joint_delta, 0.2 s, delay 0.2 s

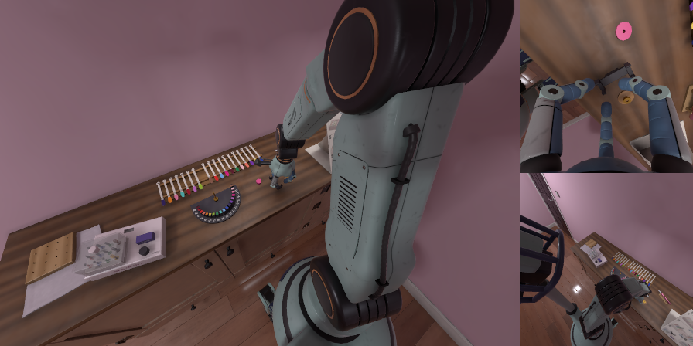R joints 18 12 129 8 27 37, 356 -116 65, 9 -1 -100, 46 -88 5, 41, tips 0 -28 146, 25 15 147, -25 14 146. Torso joints 290. Base. Head -31 52. Camera 36 171 645, 53 -32 -78, -52 -85 0

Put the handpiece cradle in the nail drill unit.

R500539504514457484499t500500500i500500500m500500500 B500500500
